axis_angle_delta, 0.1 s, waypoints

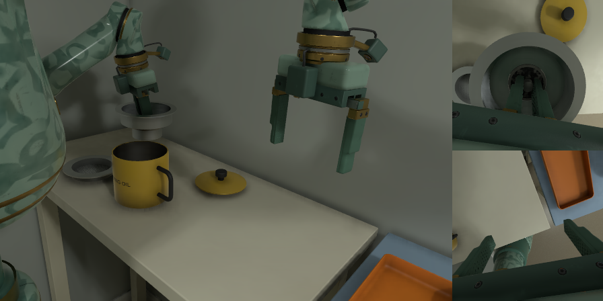R 416 -228 246, 0 0 -100, 0 -100 0, 110. L 376 202 173, 21 -1 -98, -5 -100 0, 14. Base. Camera 42 -514 417, 58 73 -37, 79 -61 6

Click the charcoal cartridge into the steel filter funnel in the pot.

right position: 0.0 0.1 0.1; rotation: -0.41 -0.89 -0.18 0.1
left position: -2.3 -1.8 -0.2; rotation: -0.17 0.20 -0.96 2.9; gripper: 0.0
base: 0.0 0.0 0.0
